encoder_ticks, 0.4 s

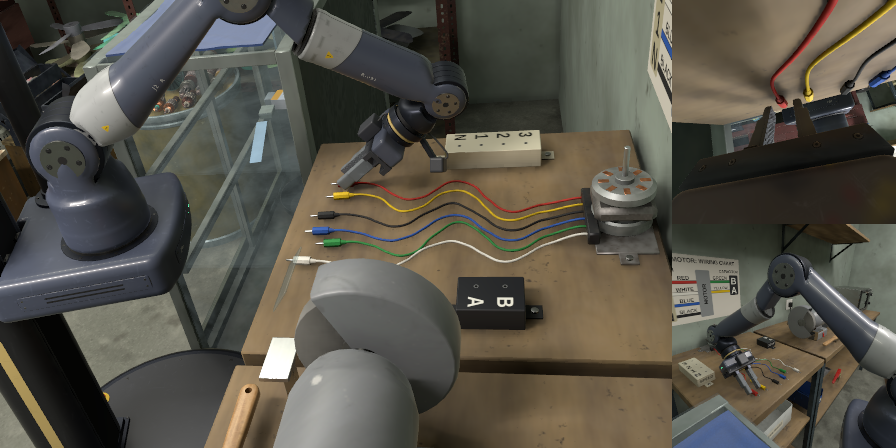R joints 3 63 61 10 105 11, 470 19 23, -73 21 -65, -27 -96 0, 28. Torso joints 429. Camera 449 -1005 647, -1 82 -57, 98 -9 -15
2079,2759,2741,2165,3245,2172,28,429

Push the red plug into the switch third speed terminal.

2079,2772,2737,2165,3238,2172,28,429
